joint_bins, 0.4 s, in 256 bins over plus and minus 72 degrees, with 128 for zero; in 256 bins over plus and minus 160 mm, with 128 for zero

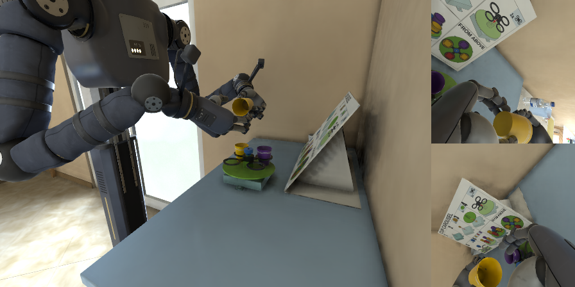R joints 0 23 -20 126 56 -55 93, 426 -5 257, 0 100 0, 77 0 -64, 64, tips 15 8 124, 24 86 125, 7 86 125, -10 40 66, -21 39 59. L joints -6 23 -3 125 69 -64 81, 426 81 258, 0 -100 0, -76 0 65, 33, tips 16 -23 124, 24 -70 125, 7 -71 125, -10 -43 56, -22 -42 51. Torso joints 802. Base. Camera 634 -495 336, -46 83 -30, 88 47 -4

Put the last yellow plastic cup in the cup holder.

130 119 121 126 116 127 133 168 128 128 128 128 128 128 128 128 128 128 128 128 128 128 128 128 128 128 128 128 128 128 47 128 128 128 128 128 128 128 128 128 128 128 128 128 128 128 128 128 128 128
